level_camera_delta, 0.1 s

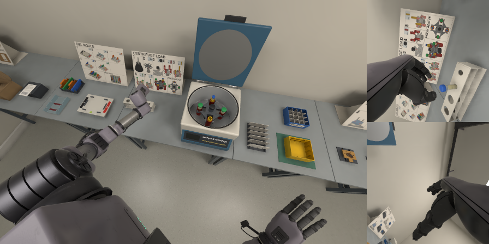R 394 537 -80, 90 24 35, 0 -83 56, 96, tips 15 -12 123, 26 105 124, 5 106 125, -16 106 122, -40 102 103. L -300 754 572, -55 78 28, -46 0 -89, 36, tips 15 -22 124, 23 -73 125, 5 -72 125, -11 -40 66, -27 -37 59. Base. Camera 930, 0 90 43, 100 0 0

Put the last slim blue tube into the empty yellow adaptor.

Ri500500500r500500500 L497508501500500500499t500500500i500500500m500500500r500500500l500500500 B500500500
